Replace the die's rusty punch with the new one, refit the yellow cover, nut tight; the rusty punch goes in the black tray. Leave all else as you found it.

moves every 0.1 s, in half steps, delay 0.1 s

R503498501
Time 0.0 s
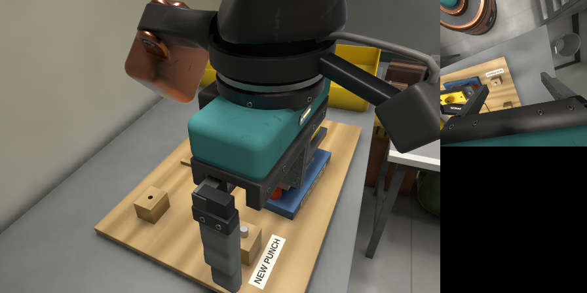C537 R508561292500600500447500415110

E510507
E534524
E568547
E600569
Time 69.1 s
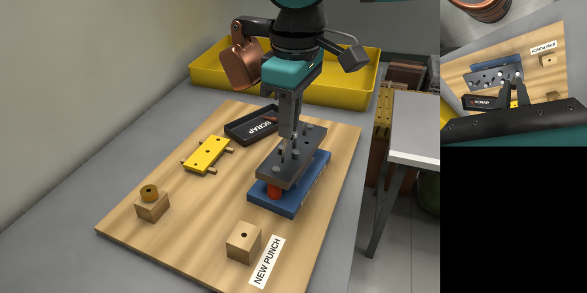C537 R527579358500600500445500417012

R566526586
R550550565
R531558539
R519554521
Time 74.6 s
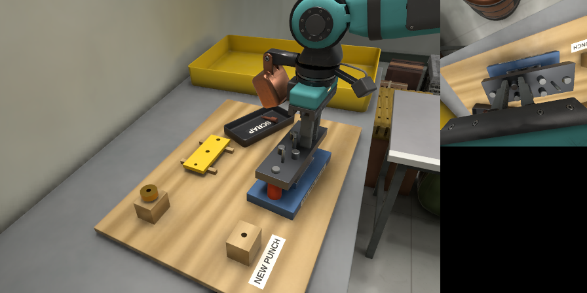C537 R538599373501600500445500417027

R502446499500500500537
R500436500501498502500
R492440503502492503500
R484450505503484505500
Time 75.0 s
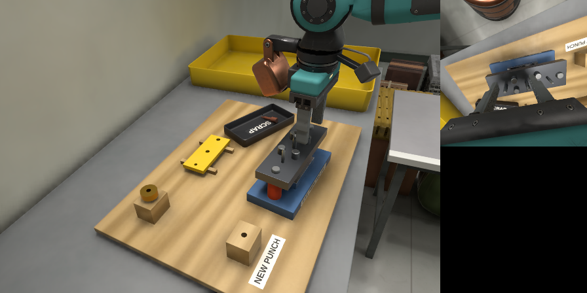C537 R538591373500600500446500416064

R470466510504472509500
R459480514506464513500
R449492515506456515500
R445500516506454517500
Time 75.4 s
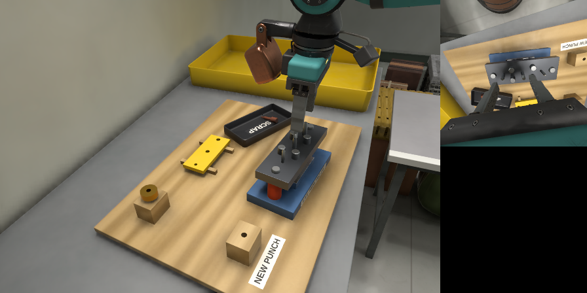C537 R532587375495600502460500408064

R443506518505452517500
R443508518505450520500
R445510520504450520500
R445512518502450520500
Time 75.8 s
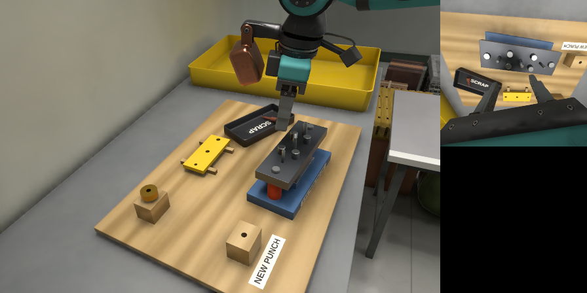C537 R523589378485599502486500401064

R444514518501450520500
R445516518500450520500
R446516517498450520500
R445518517497452520500
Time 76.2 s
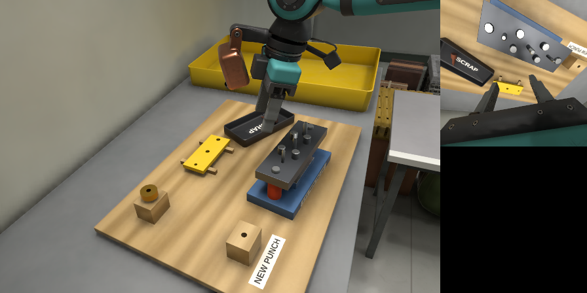C537 R515591381475597497513500401064

R445518517496452518500
R446518516495452517500
R446520517494450517500
R446520516492450518500
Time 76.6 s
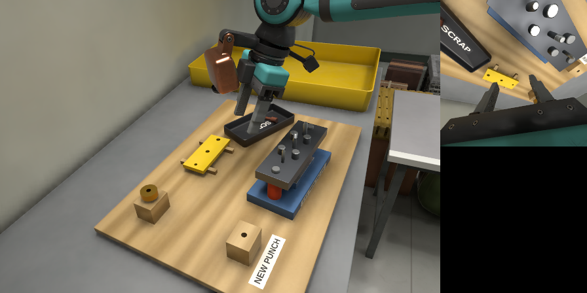C537 R506594383469594487538500407064

R448522516491450518500
R448522515491452518500
R450524515490452517500
R451526513487450516500
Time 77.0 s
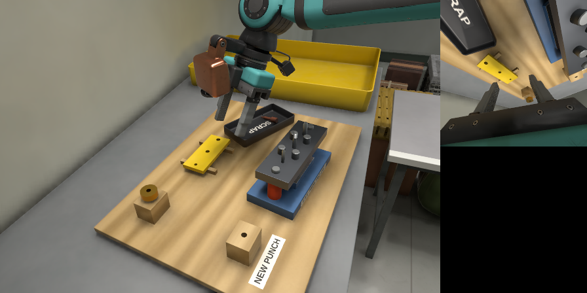C537 R498598386465590474561500420064

R452530514486450515500
R454532513487450512500
R459534513486454511500
R465534509487458509500
